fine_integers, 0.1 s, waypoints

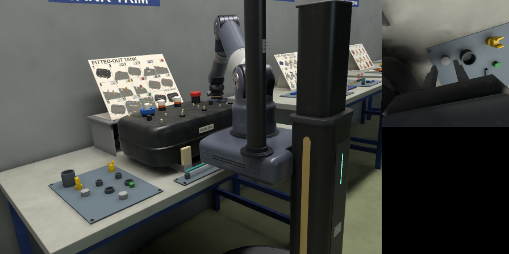R 525 -320 58, 0 0 -100, 0 -100 0, 42. Base. Camera -521 791 447, 73 -64 -26, -67 -74 -7
52498,-32027,5834,31387,-7,63,4176,0,0,0

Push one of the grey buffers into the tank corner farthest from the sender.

52591,-32072,4124,31368,239,32,4176,-14,32,-2
